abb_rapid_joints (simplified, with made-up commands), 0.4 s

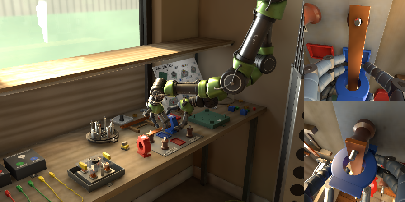R joints -35 -10 79 -94 -32 -39, 498 -1 64, 58 41 -70, -80 44 -41, 68, tips 0 -43 145, 12 42 147, -12 42 147. L joints -11 12 71 28 -56 154, 539 61 66, -21 -16 -96, 84 -53 -10, 33, tips 0 26 145, 12 -25 146, -12 -25 146. Torso joints 764. Base. Camera 208 1437 702, 25 -91 -33, -97 -26 -1
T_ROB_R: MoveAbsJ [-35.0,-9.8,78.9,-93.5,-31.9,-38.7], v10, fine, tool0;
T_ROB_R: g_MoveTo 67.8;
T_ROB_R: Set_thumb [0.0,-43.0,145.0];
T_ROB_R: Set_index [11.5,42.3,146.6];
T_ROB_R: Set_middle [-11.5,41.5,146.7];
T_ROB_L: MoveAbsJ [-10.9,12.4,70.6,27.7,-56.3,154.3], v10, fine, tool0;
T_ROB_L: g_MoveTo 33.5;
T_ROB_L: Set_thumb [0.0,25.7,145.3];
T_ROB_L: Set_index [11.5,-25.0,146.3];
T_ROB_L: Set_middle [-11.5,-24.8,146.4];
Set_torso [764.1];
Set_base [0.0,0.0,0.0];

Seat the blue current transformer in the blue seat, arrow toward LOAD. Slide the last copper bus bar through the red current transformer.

T_ROB_R: MoveAbsJ [-37.8,-4.8,74.2,-91.9,-34.5,-39.4], v80, fine, tool0;
T_ROB_R: g_MoveTo 53.3;
T_ROB_R: Set_thumb [0.0,-23.4,142.1];
T_ROB_R: Set_index [11.5,25.5,144.6];
T_ROB_R: Set_middle [-11.5,23.6,144.6];
T_ROB_L: MoveAbsJ [-3.7,15.2,75.9,28.7,-66.8,151.4], v200, fine, tool0;
T_ROB_L: g_MoveTo 39.8;
T_ROB_L: Set_thumb [0.0,29.3,145.3];
T_ROB_L: Set_index [11.5,-27.7,146.2];
T_ROB_L: Set_middle [-11.5,-27.6,146.3];
Set_base [-0.1,0.0,0.0];
